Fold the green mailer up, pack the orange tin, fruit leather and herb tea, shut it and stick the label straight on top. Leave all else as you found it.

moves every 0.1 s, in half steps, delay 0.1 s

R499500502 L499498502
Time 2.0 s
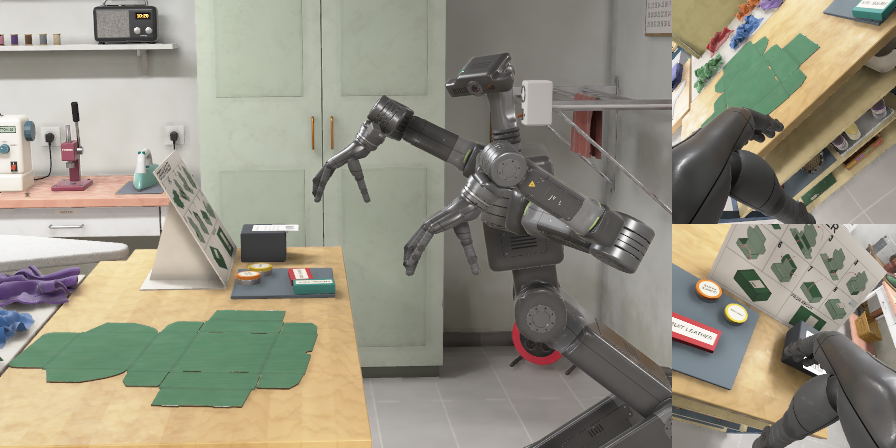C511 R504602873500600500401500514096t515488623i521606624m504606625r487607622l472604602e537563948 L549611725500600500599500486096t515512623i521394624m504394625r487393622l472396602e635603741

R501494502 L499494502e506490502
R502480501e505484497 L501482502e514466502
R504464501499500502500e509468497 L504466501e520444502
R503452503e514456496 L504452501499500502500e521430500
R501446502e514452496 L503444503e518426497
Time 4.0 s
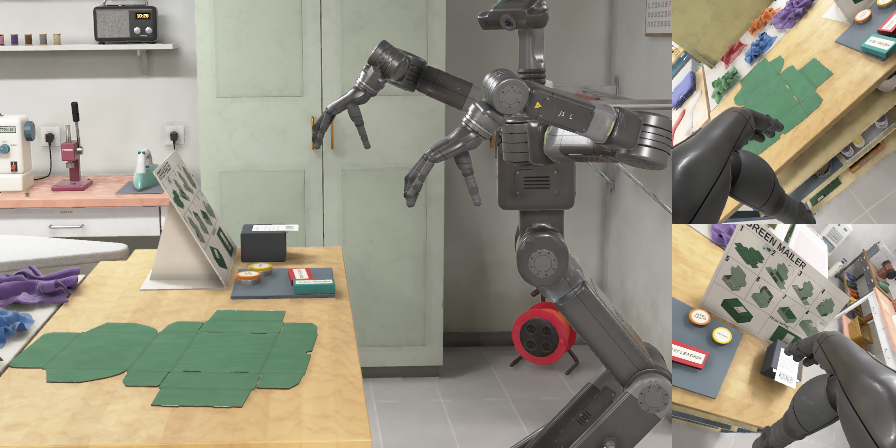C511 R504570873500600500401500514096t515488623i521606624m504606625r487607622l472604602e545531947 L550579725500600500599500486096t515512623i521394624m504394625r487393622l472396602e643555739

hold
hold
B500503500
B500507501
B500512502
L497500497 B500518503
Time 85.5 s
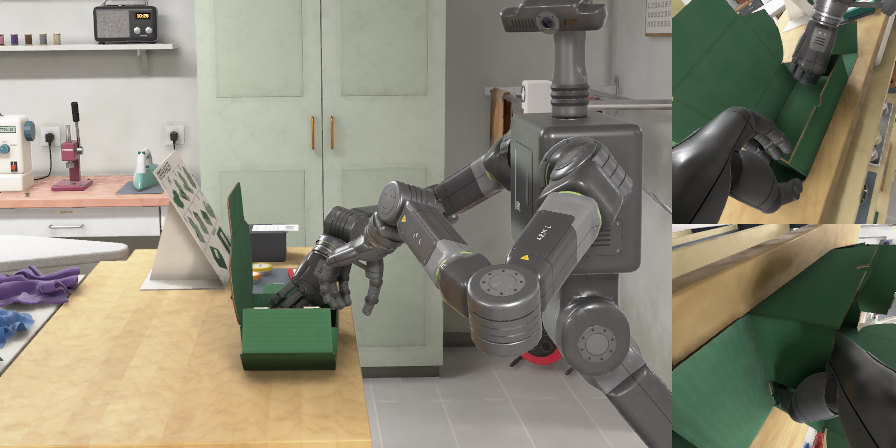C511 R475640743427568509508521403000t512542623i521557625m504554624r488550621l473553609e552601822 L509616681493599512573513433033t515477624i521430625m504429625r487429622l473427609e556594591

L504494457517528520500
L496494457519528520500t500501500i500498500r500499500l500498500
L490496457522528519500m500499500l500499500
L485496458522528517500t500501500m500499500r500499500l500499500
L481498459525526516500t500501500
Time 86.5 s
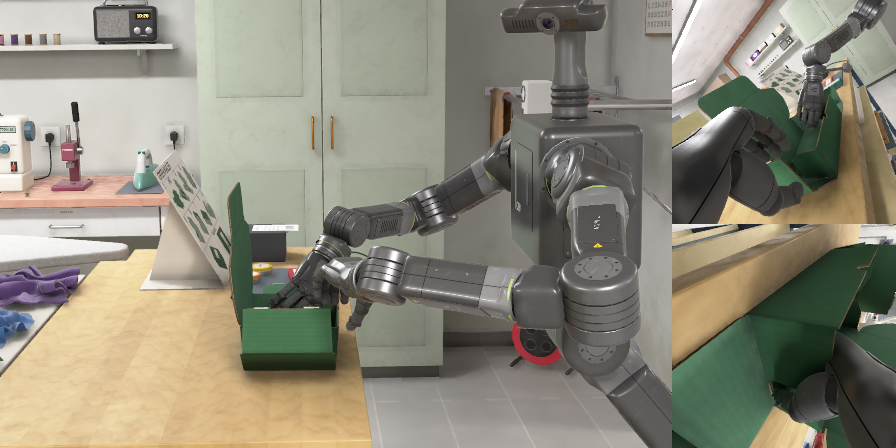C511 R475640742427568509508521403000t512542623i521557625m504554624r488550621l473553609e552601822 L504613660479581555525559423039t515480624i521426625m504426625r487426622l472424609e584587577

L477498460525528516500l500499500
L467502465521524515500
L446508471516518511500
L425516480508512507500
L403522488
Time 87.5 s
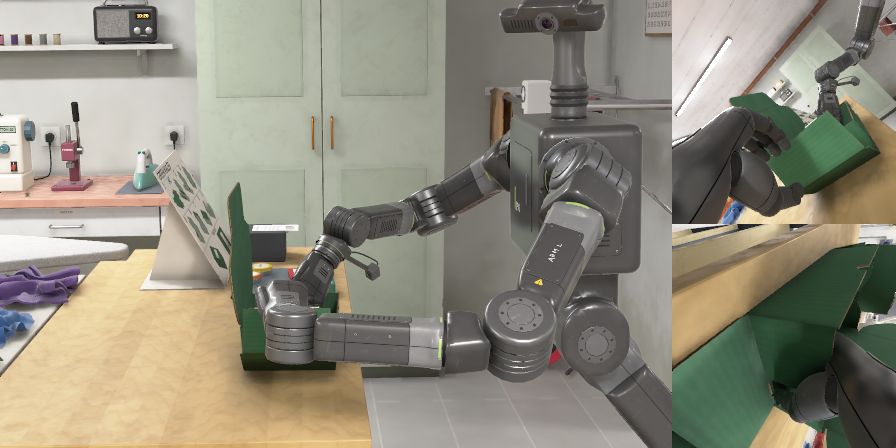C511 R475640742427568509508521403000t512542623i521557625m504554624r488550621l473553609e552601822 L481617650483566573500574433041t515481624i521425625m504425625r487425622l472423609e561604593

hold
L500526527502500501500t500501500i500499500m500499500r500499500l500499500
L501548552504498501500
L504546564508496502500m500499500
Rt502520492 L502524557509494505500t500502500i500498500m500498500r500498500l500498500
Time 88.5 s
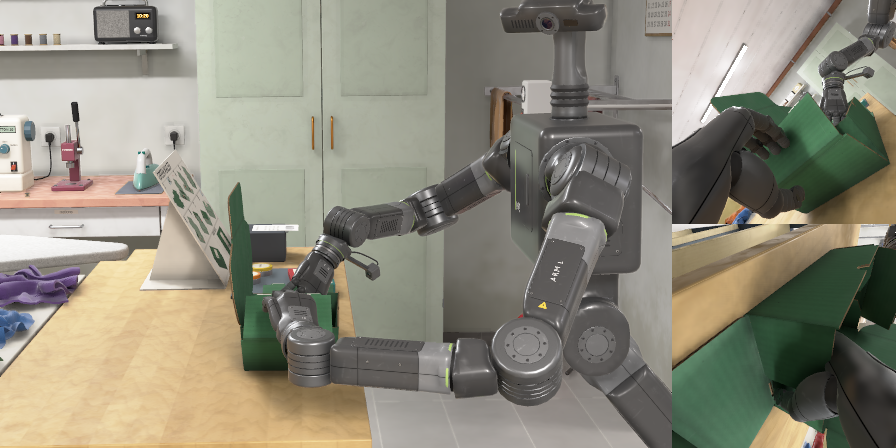C511 R475640742427568509508521403000t513542623i521557625m504554624r488550621l473553609e552601822 L481624670470555578500581442048t515485624i521421625m504422625r487421622l472419609e566615600

L498502548489486509500i501499500r500499500
L500500544478488510500
L499496539468490509500
L499496537464492510500
L499500537464492510500i500501501e471450472
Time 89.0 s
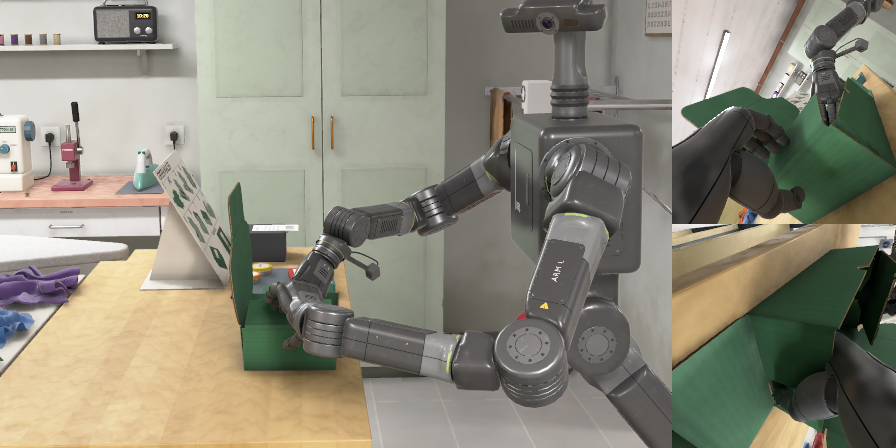C511 R475640742427568509508521403000t513542623i521557625m504554624r488550621l473553609e552601822 L481625681457565563500570429050t514485624i522420625m504421625r487420622l472418609e567615600

L499504537464494510500i500502501e463446477
L499506533462494509500t501498500i499500500m500503500r500503500l500502500e459448484
Re496498499 L498510529462494509500t501494500i499502500m500502500r500506500l500506500e461454492
L498512522464494510500t501492499i500503499e463460497
L496516513466496509500t501492499m500501499r500504500e470472504
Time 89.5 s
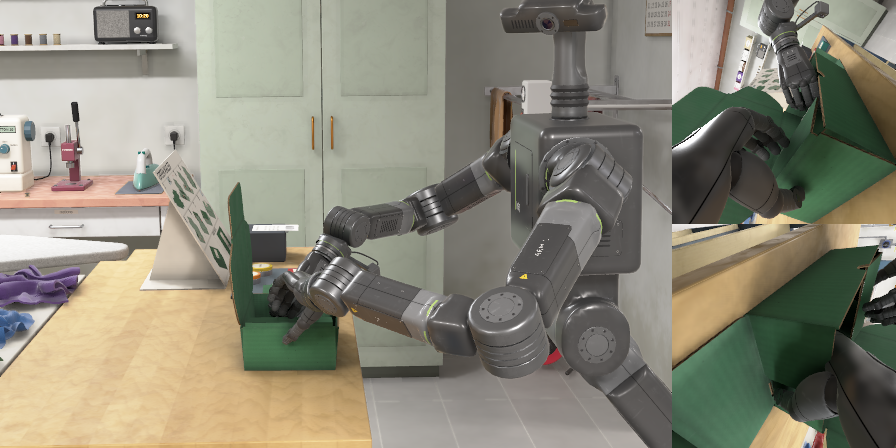C511 R475640742427568509508521403000t512542623i521557625m504554624r488550621l473553609e552601822 L480627688448577537500543410047t515485624i521422626m504423625r487424622l472422609e558603594

L495520511468498509500e474486511
L493520508472498509500t501493500
L492522506475498507500t501493500i500501500m500501500
L491526502477498506500t501492500
L490530499480498504500i500503500
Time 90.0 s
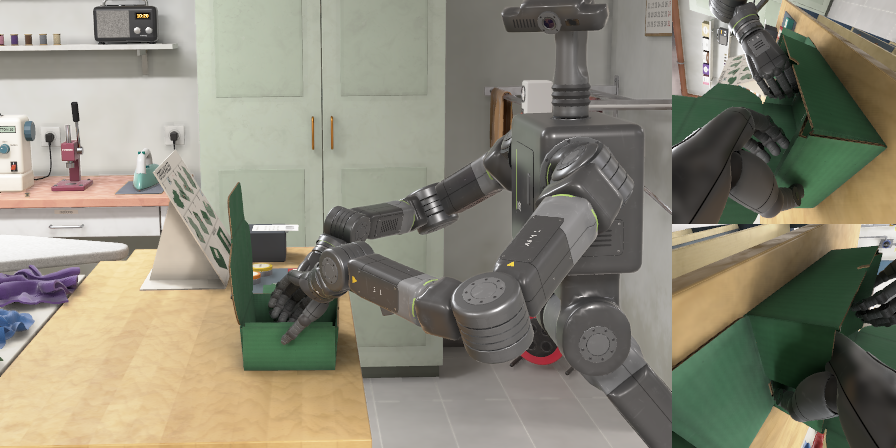C511 R475640742427568509507521403000t512542623i521557625m504554624r488550621l473553609e552600822 L480629688441579516500519402043t515482624i520422625m504424625r487427622l472424609e553598596

L487536494484498504500t500495500i501503501
L482540490490498505500
L479546487496498507500
L475552484498498508500
L481536492495498509500t500495499i501506499m500502500r500502500l500503500
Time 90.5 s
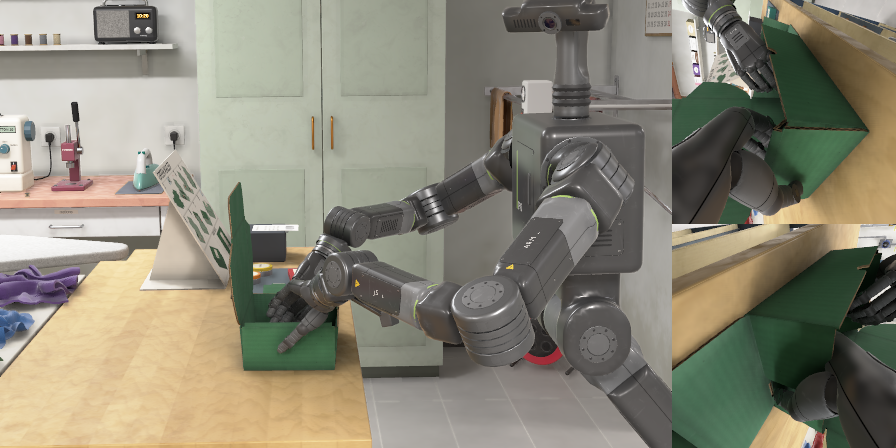C511 R475640743427568509508521403000t513542623i521557625m504554624r488550621l473553609e552601822 L478634687435576510500513401039t515478624i521423626m504425625r487427622l472424609e553600597

L493528496489498507500t500495499i500505499m500503500r500503500l500504500
L499522498488500505500t500494499i500505499m500503500r500503500
L499518498489500501500t501494499i500504500m500503500r500503500l500502500
L499516496t501494499i500504500m500503500l500502500
L498516493t501493499i500505500m500503500r500502500
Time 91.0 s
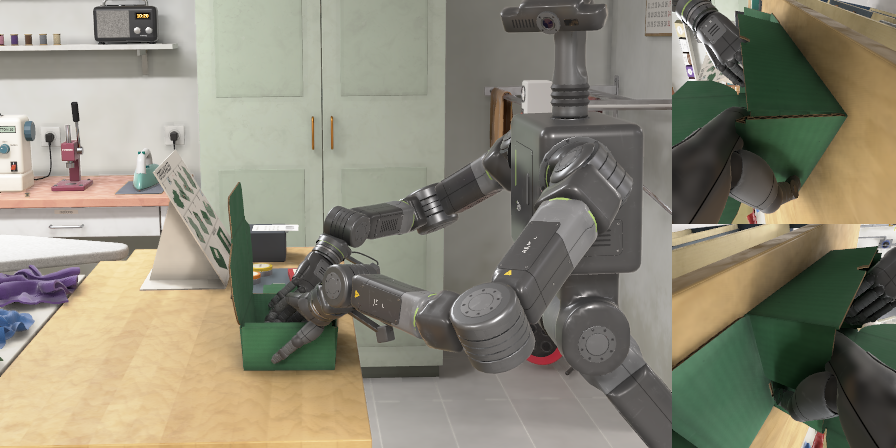C511 R475640743427568509508521403000t513543623i521557625m504554624r488550621l473553609e552601822 L476638686431573505500506400030t515473623i520428624m504428625r487431622l472428609e553602598

L498516493t502492499i500505500m500503500r500502500l501502500
L498518491501500498500t502490498i500507499m500503499r500502500l501502500
L498516491502500499500t502489498i500508499m500503500r500502500l500503500
L498516491502500499500t503488497i501508498m500503499r500502500
L497516491504502499500t503487496i501509498m500504499
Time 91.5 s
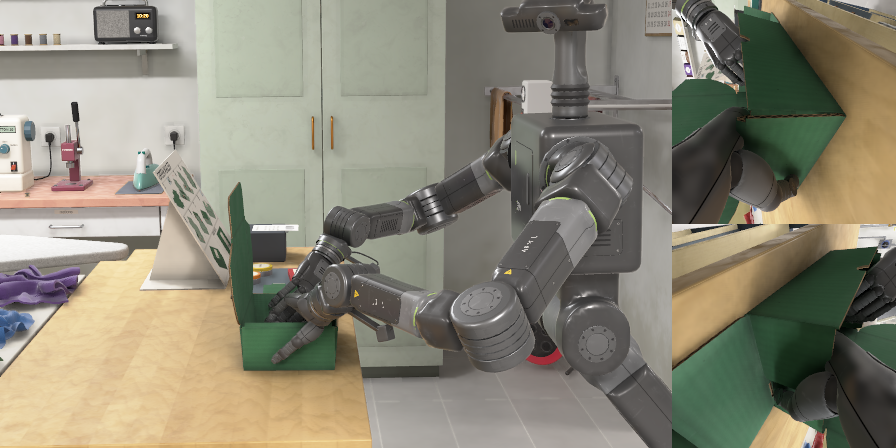C511 R475640743427568509508521402000t513543623i521557625m504554624r488550621l473553609e552601822 L476639686433574505500507400024t514470623i520430625m504432625r487434622l472432609e553602598

L497516491504502499500t504485496i500510498m500504499r500502500l500502500
Lt504484495
L498516491t504484495i500510498m500504499
Lt504482495i500511498m500505499
Lt505481494i500512497
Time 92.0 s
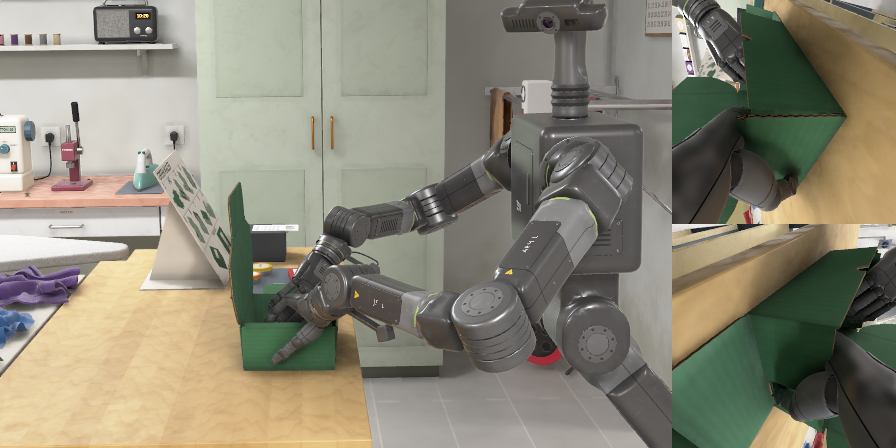C511 R475640743427568509508521402000t513543623i521557625m504554624r488550621l473553609e552601822 L476639685433574505501508400022t514469623i521431625m504433624r487435622l472434609e553602598

Lt505480494i500513497m500506499r500501500l500501500
Lt505478493i500513497m500506498r500502500
Lt506477492i499514496m500506498l500501500
L498516493502504501500
L499516496499504502500t506475491i499514496m500507498r501505498
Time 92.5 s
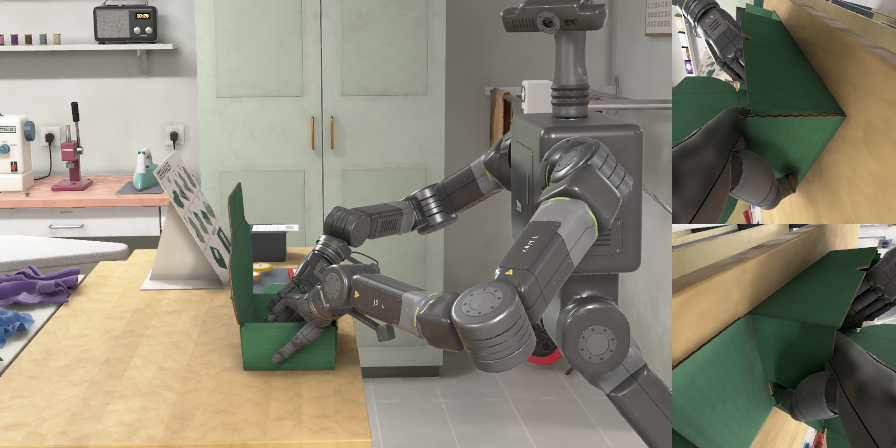C511 R475640743427568509508521402000t513543623i521557625m504554624r488550621l473553609e552601822 L476639685433574504502507400020t514468623i521433625m504434625r487436622l472435609e553602598

L499516498497504503500
L499516498497504503500t507473489i500515495
L498516499497504503500
L498516499497504503500t505479492i500511497m500505498r500502500
L499516502499504504500t501493498i500503499m500501499r500501500
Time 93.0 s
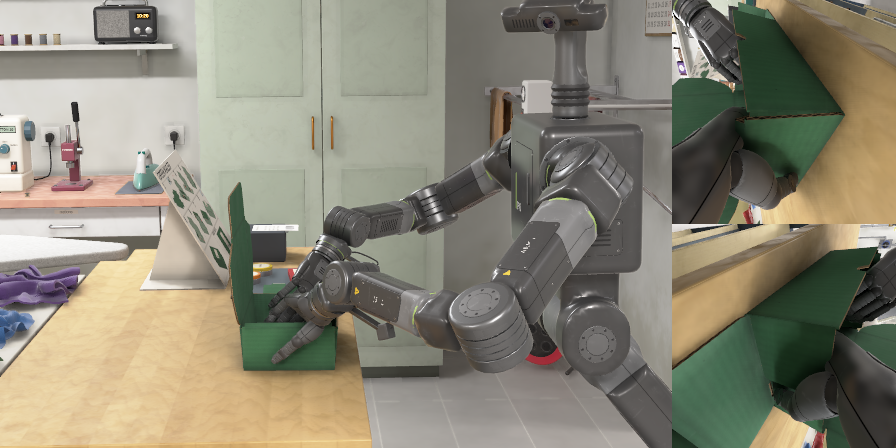C511 R475640743427568509508521403000t513543623i521557625m504554624r488550621l473553609e552601822 L476639685432574501501503400018t514468623i521434624m504436625r488439621l472435609e553603599

L499518504497504503500t500501500i500499500m500499500r500499500l500499500
L499522502494502505500
L499526502494502507500t502498501i500499501l500501500
L500530500494502507500t502488498i500504500m501502500
L499532498t504478494i500510498m501505499
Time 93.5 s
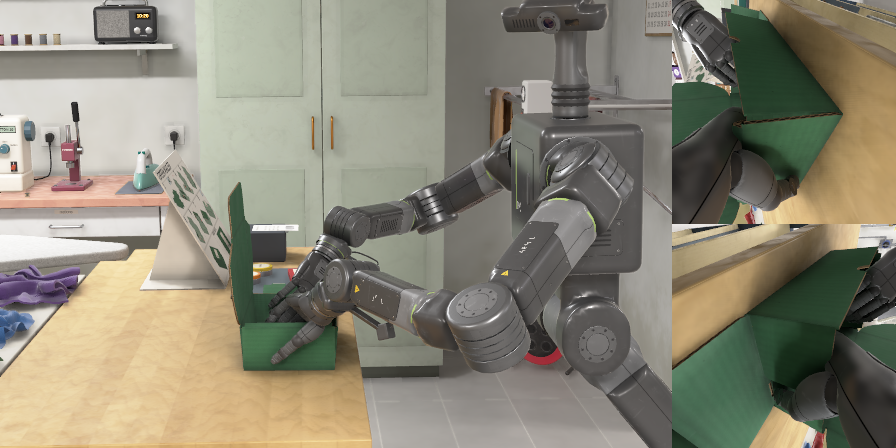C511 R475640743427568509508521403000t513543623i521557625m504554624r488550621l473553609e552600822 L476639686431572499500499400023t514472624i520432625m504435625r488438621l472435609e552603600

L499532496498500506500t505466486i500516495m501508497
Lt505465484i500515494m500507497
L499530498503502505500t506465484i500514495m500506498r500502500l501501500
L501530498507504506500
L501528498508504507500i499511496
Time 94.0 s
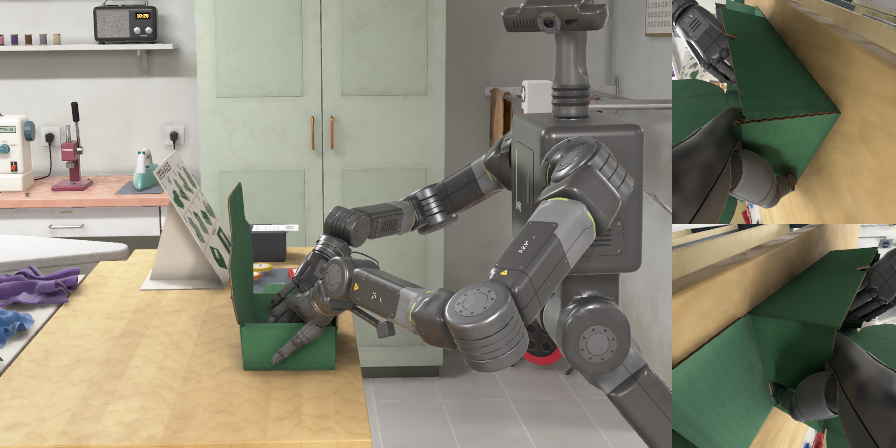C511 R475640743427568509508521403000t513543623i521557625m504554624r488550621l473553609e552601822 L476640685432573496502497400011t513467623i521440623m504441623r488438621l472436609e551603600

L499526498509506505500
L499518496516508503500
L498510493521508500500
L498510493518508501500t507467485
hold
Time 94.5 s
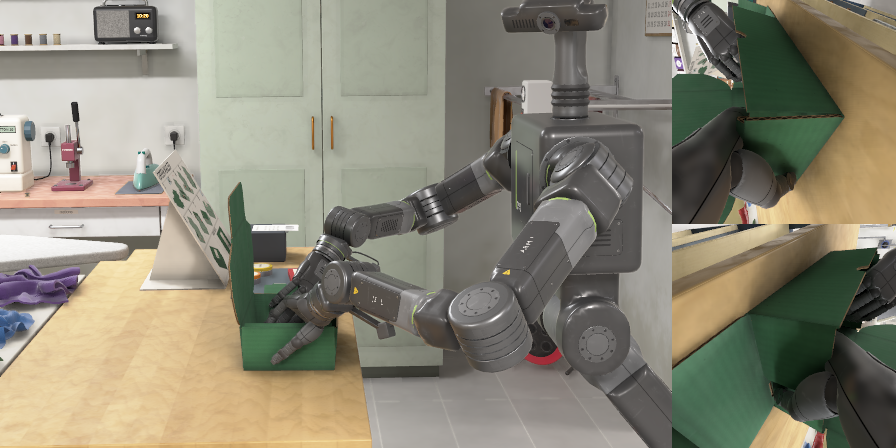C511 R475640743427568509508521402000t513543623i521558625m504554624r488550621l473553609e552601822 L476640685434575501504504400011t512466623i520440624m504440624r488440621l473437609e552602599

hold
L501510498508510502500m500506497
hold
hold
L501508496522514496500t508466484i500512495
L499504496534516491500t508466483
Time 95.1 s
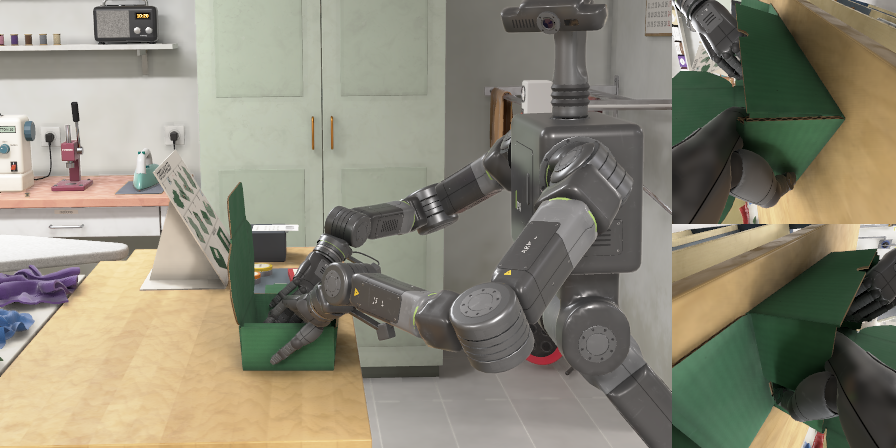C511 R476640743427568509508521402000t513543623i521557625m504554624r488550621l473553609e552601822 L476639685434575501504505400011t512466623i520440624m504440624r488439621l473437609e553603599

L497502495529514494500t508465483
Lr500505498
hold
Lt509466483m500507496
hold
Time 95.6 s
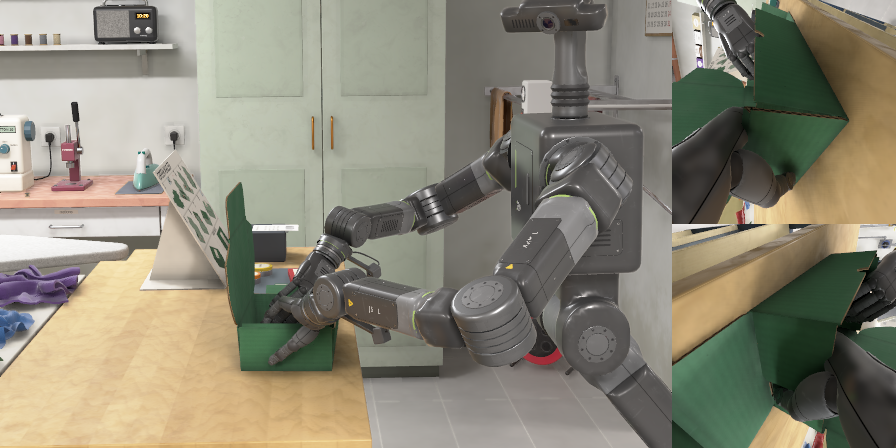C511 R476640742427568509508521402000t513543623i521558625m504554624r488550621l473553609e552601822 L475639684438577512502517401010t511466623i521441623m504440624r488439621l473437609e553599596

Lt508472488i499507497m500505497r500504499
Lt507478492i499504499m500503499r500503499
Lt507481494i500502499m500502499r500502499
L503504503t507484495i500500499m500502499
L503504503t503491497i500501499m500501499r500501500
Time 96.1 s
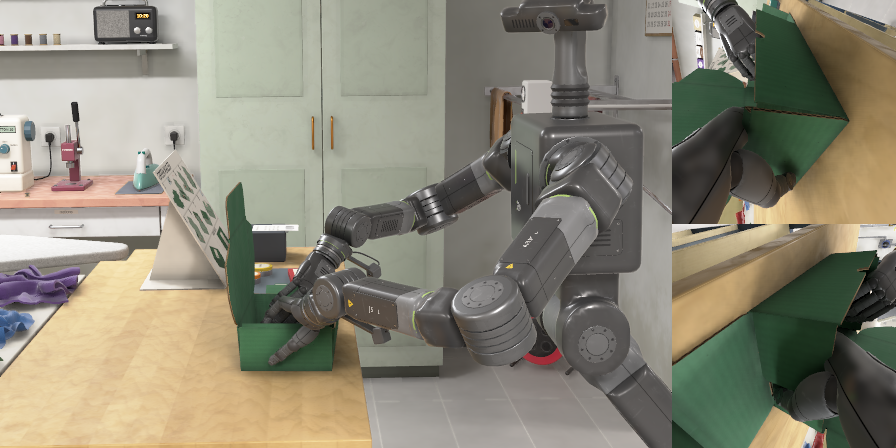C511 R476640742427568509507521403000t513543623i521558625m504554624r488550621l473553609e552601822 L475639684438577513501517402012t511467623i520441624m504439624r487439621l473437609e553599596

Lt500499500i500501500m500501500r500501500
L503504503t500500499i500501500m500500499r500499500l500498500
L503504503i499500500m500499500
Lt501498499r500498500l500498500
Lt501498500i500499500m500498500r500497500l500498500
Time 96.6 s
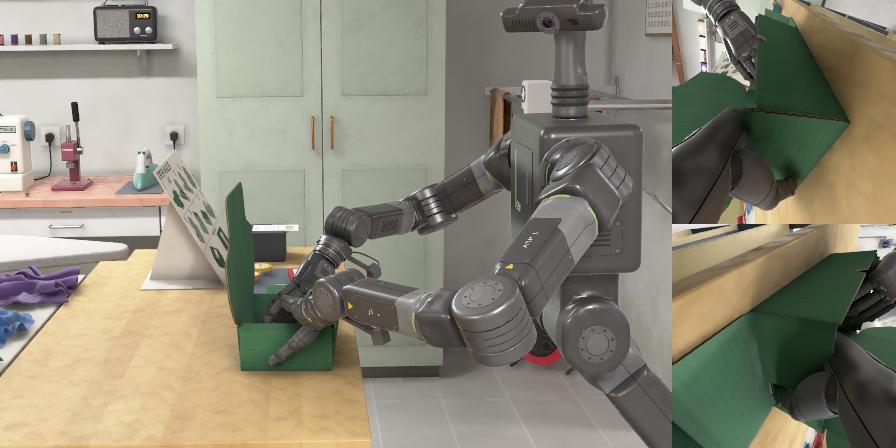C511 R475640742427568509507521403000t513543623i521558625m504554624r488550621l473553609e552601822 L475639685438577515499519402019t510472624i520438624m504438624r487438621l473435609e553599596

L500506500500506494500t501498499i501499499m500498499l500497500
L498506499493512481500l500498500
L496504501488518471500
L494502500484520468500t506500501i501495501m500497501r500499500l500499500
L493502502484518468500t505497500i500498501m500498501r500502500l500502500
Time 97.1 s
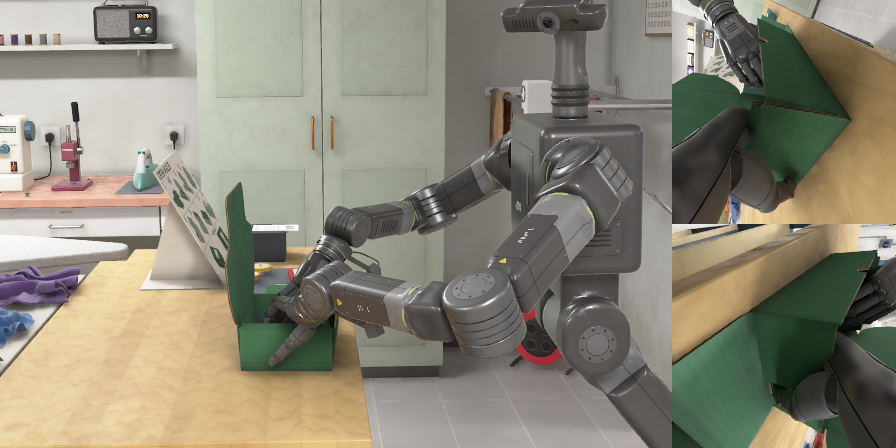C511 R475640742427568509507521403000t513543623i521557625m504554624r488550621l473553609e552601822 L475640685448584515495515401021t510471623i521435624m504435624r487435622l473433609e549596598

L493502502483518466500t505492499i500502500m500500501
L493500502484516468500t501487497i500508499m500503500
L493502504486516471500m500503499
L494502505487514475500t500487496i500507498m500503499
L496500505489512480500t499490497i500504498m500501499
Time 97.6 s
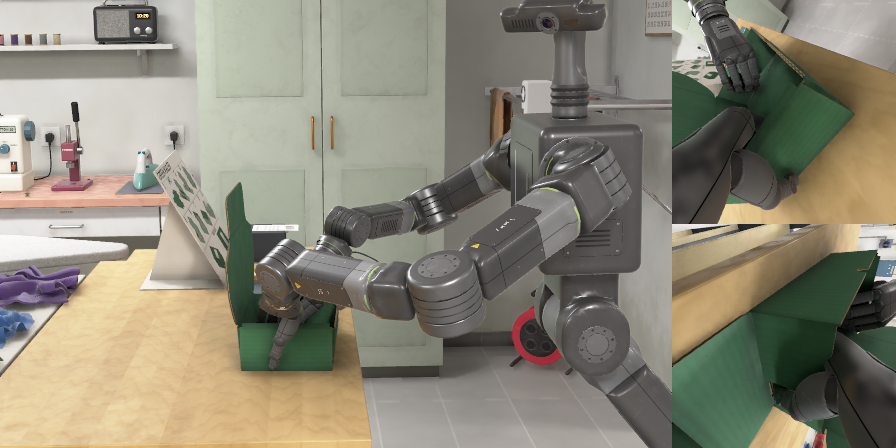C511 R475640742428568509508521403000t513543623i521557625m504554624r488550621l473553609e552601822 L475641685475596509482505402018t514469623i521436625m504436624r487437621l473434610e537592607

L497500503492508485500t500481494i499510497m500504499r500502500l500502500
L497500503495504490500t501475491i499513496m500505499
L498500506497502495500t501475490i500514495
L500500506501502498500t500477491i500515495m500505499r500502500l500502500
Lt499482493i500513496m500503499
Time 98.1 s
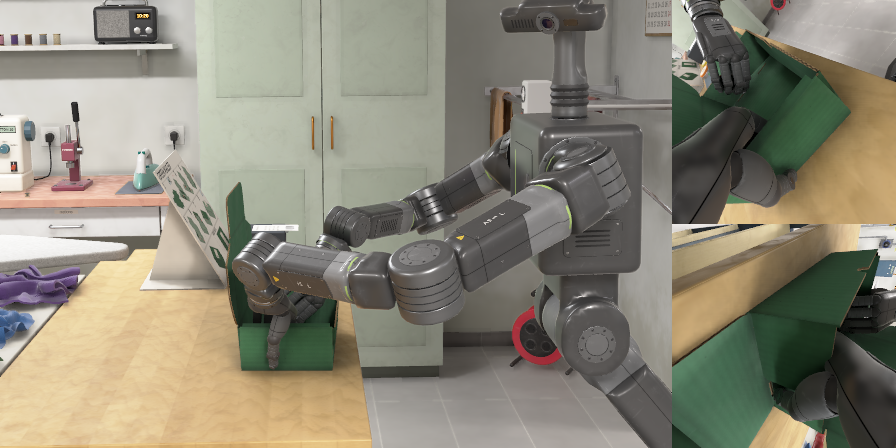C511 R475640742428568509508521403000t513543623i521557625m504554624r488550621l473553609e552601823 L475641684488599503476500403011t514464622i520437624m504440623r487438621l473436609e532590613

Lt498485495i500510497
Lt500475489i499515494m501504498
L498500506t501471486i499517493m501505498
Lt501469486i499519493m500507498r500502500l500502500
Lt501471486
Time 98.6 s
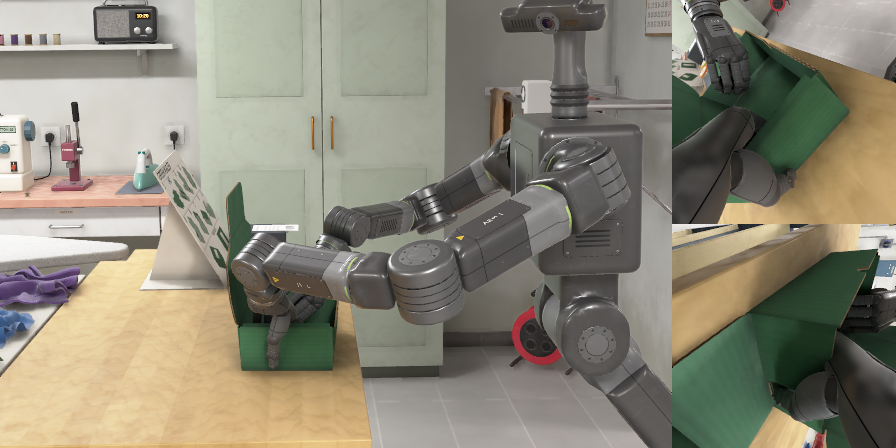C511 R475640742428568509507521403000t513543623i521557625m504554624r488550621l473553609e552600823 L475641684488599504476501403008t513463622i520439624m505441623r487440621l473438609e532590614

L500500506i500519492
Rt501520491i500486494m499497499 Lt500472486m501506497
L498500506
Li498518492
Ri499487495m500499500 L500500506
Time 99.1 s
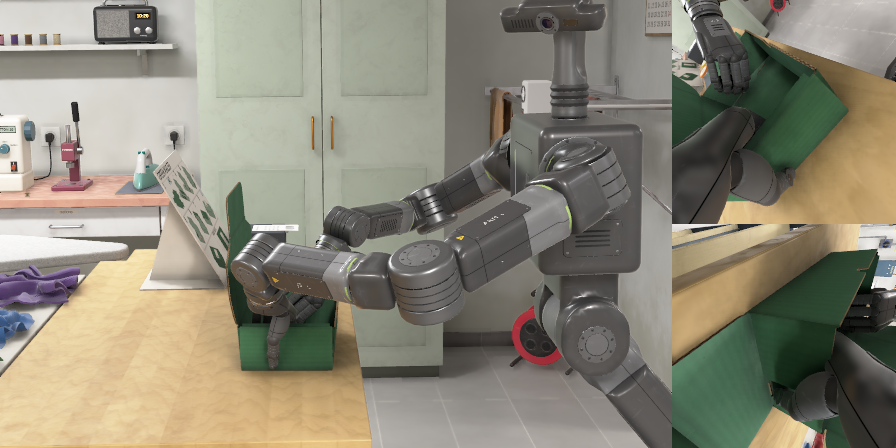C511 R475640742427568509507521403000t513542623i522557625m503554624r488550621l473553609e552600823 L475641683488599504476501403005t513461622i522440624m505443623r487442621l472440609e532590613

hold
Lt500473487
L500500506501500502500t499474488
L500500506504496514500t499476489i500517493m500505498
L503500505507490525500t498477490i500516493e526504462
L503500505509488532500t498478491i500515494
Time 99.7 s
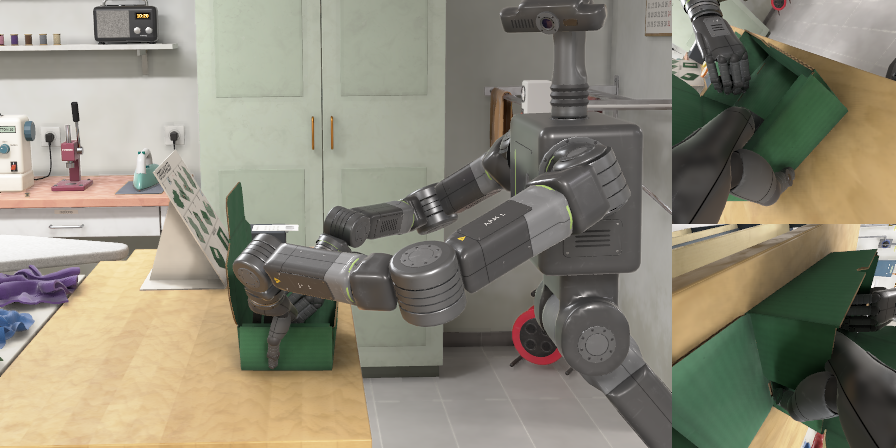C511 R475640742427568509507521402000t513542623i522557625m503554624r488550621l473553609e552601823 L475641683485599505477501403005t512461622i520440624m505443623r487442621l472440609e533590612

L503500503509486534500t498479490m500505497
L501502502511486534500t498479490i499513494
L501502502511488534500t498476490i499515495m500507497
L499502502509488534500i499513496r500502500l500503500
L499502502508486536500
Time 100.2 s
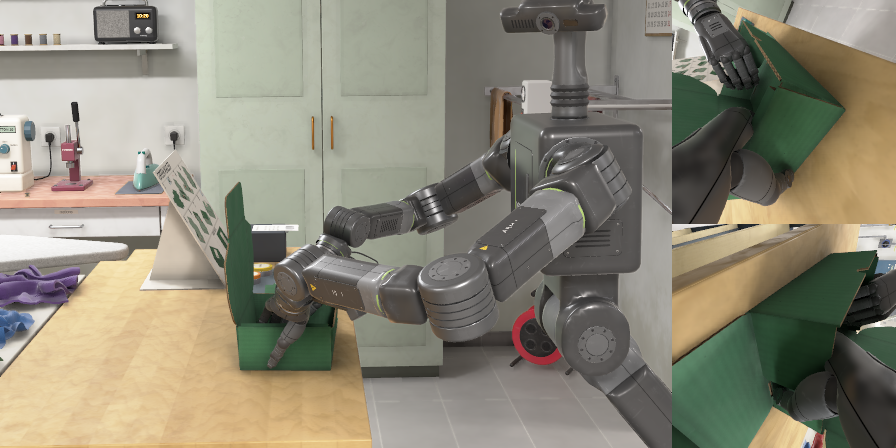C511 R475640743427568509507521402000t513543623i521557625m503554624r488550621l473553609e552601823 L475641684457590508488504401005t511462622i521442623m504442624r487442621l472440609e543593601

L500502500509486538500
L500504500509490538500m500507496r501505498
L500506500505494531500t498473488i499512495m500509496l500503499
Lt506470486m500507497
Rt505521490m501495498r500499500
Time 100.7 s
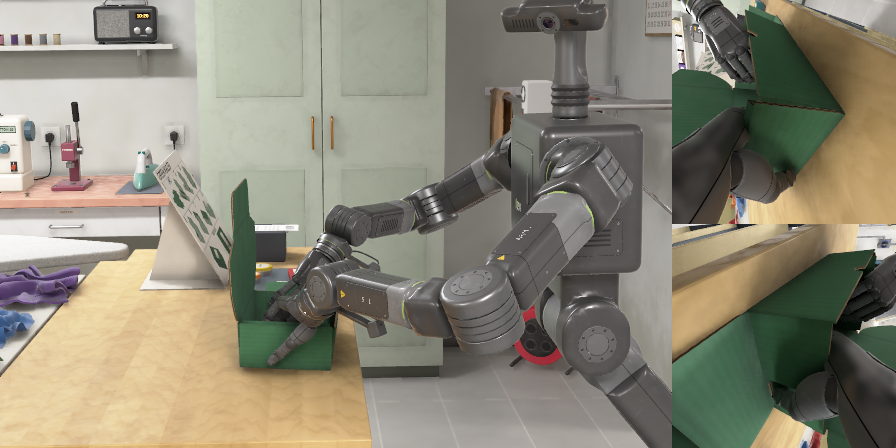C511 R475639743427567509507521402000t513543623i521557625m503554624r488549620l473553609e552600823 L475639684440579508498509400004t512464624i521445623m504444624r488442622l473441610e550596597

Li499510496
L498510499
L498514499502500521500
L498520499
L498526499
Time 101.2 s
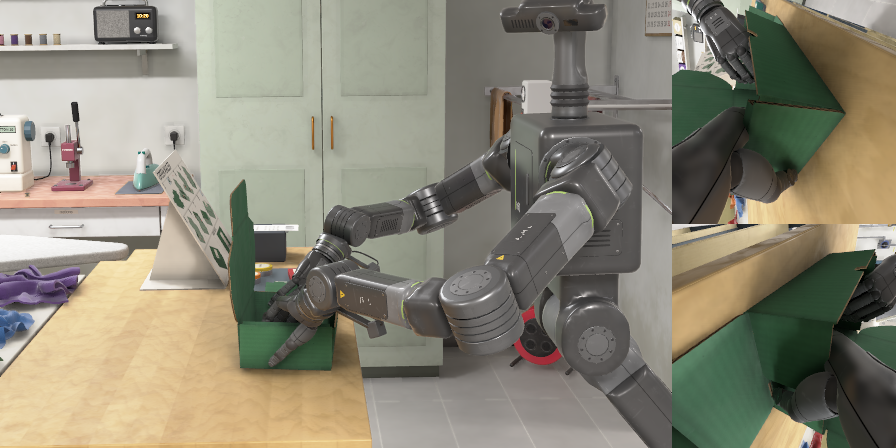C511 R475639742427568509507521402000t514542623i521557625m504553624r488549621l473553609e552600823 L475640684440580509498509400004t514464624i520445623m504444624r488443622l473442610e549596597

L496532499502500521500
L496538499502502521500
L496544499502502521500
L498546499t502484494i500505498m500503499r500502499l500501500
Lt500499500i500499500m500499500r500499500l500499500
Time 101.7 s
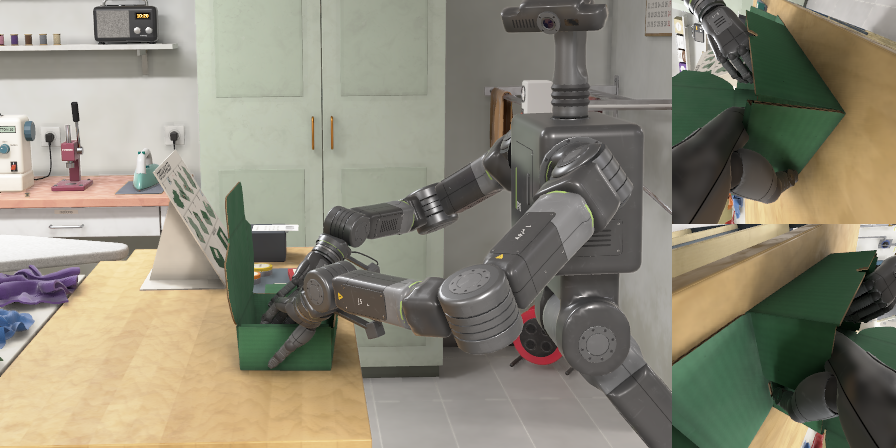C511 R475640743427568509508521403000t514542623i522557625m504553624r487549621l473553609e552601822 L474640684442581509498510401004t514465624i520446623m504445624r488443622l473442609e549595597

Lt500501500
Lt500501500i500498500m500498500r500498500l499498500
L499542496i500498500m500498500r500497500l500498500
Rt503521490m500496498r501498499 Li500499500r500498500l500498500
Li500501500
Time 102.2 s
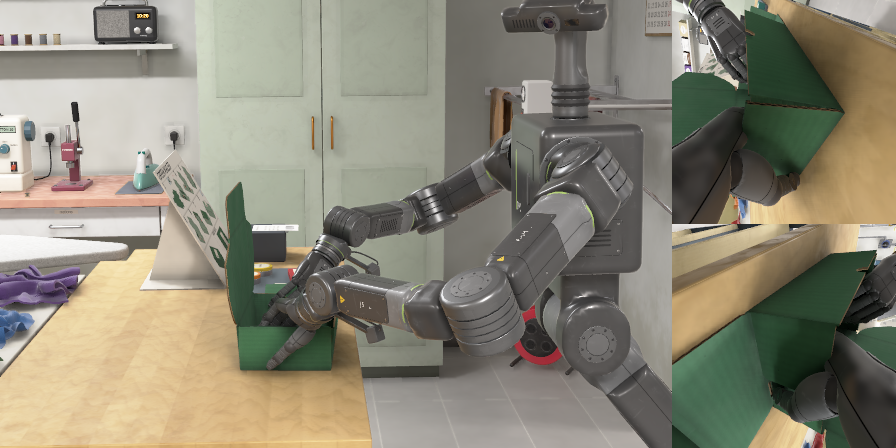C511 R475640743427568509508521402000t514542623i522557625m504553624r487549621l473553609e552601822 L474641685439578510497511401011t515469625i520444623m504442624r488441622l473440610e549596597

L502544494
L502546494t499499499i500499500m500498500r500498500l500498500
Li500499500
L502542494t499503499i500495501m500495501r500494500l499494500
L502534492i500494502r500496500
L502526492495500515500t499505500i500491502m500493501r500494500l499493500
L502518494t500503500i501493501
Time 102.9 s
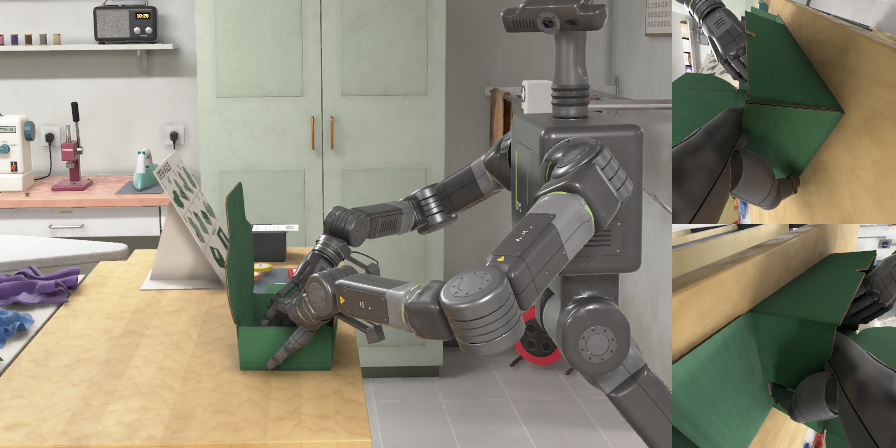C511 R475640743427568509508521402000t514542623i522557625m503553624r488549621l473553609e552601822 L474641685439578511497511401017t514471624i520441624m504438625r488435622l473434610e549596597

L502510494497500516500t501504500i501493500m500494500r500496500l500496500
Rt502520491 L501504496498500514500i500495500m500496500r500497500l500497500
L503498497497500512500t501504501i500495500m500496500r500496500l500496500
L502490499t500504501i500495500m500496500r500496500l500496500
L502488499
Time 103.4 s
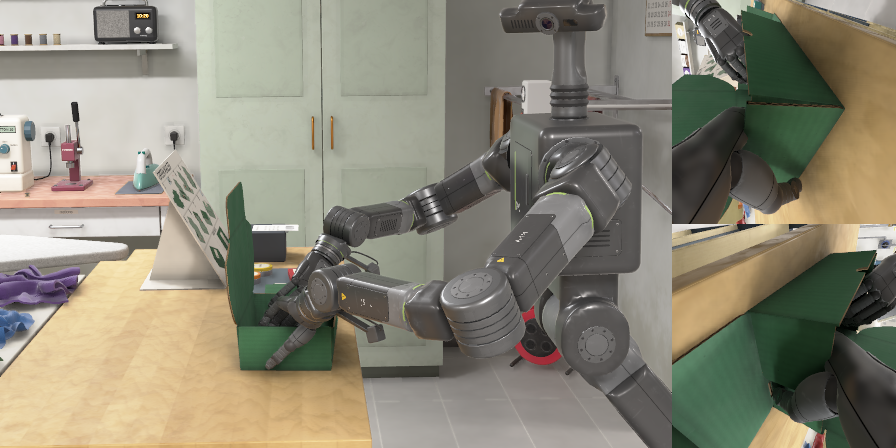C511 R475640742428568509508521402000t514542623i522557625m503553624r488549621l473553609e552601823 L474640684436576508497508400031t515476624i521430625m504430625r488429622l473427610e550597597

hold
hold
L498500499499500502500
hold
Rt501516494i499490496m501497499 L500498500498500499500t500501500i500499500m500499500r500499500l500499500
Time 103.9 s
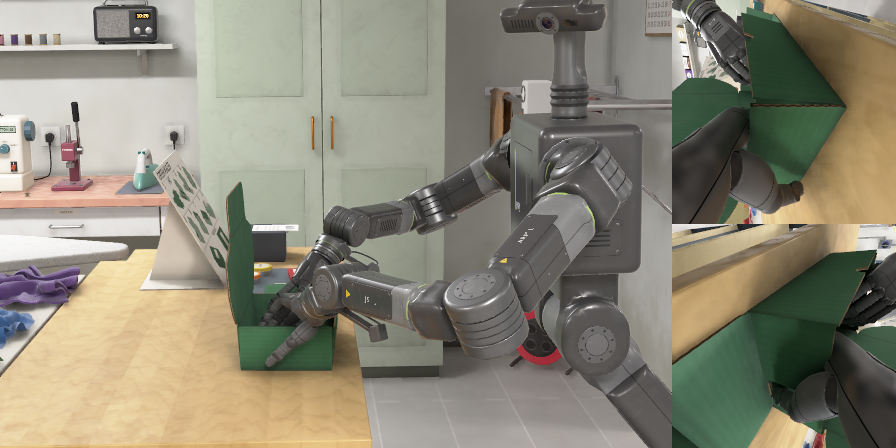C511 R475640742428568509508521403000t514542623i522557625m503553624r488549621l473553609e552600823 L474638684434574508496507400037t515479625i521427625m504427625r488427622l473425610e551597596

R499512504t500505498i500496499m500499500r500499500 L501498502494500486500
R499508504t500499500i500501500m500501500r500501500l500501500 L501496504490500470500t500502500i500499500m500498500r500498500l500498500
R499504504t500499500i500502500r500502500l500502500 L499496504488498463500i500499500
R499500504t500501500i500501500r500501500l500501500 L501498504487498461500t500502500i500498500m500498500r500498500l500498500
R499496502t500501500m500501500r500501500l500501500 L503498505487498461500m500499500
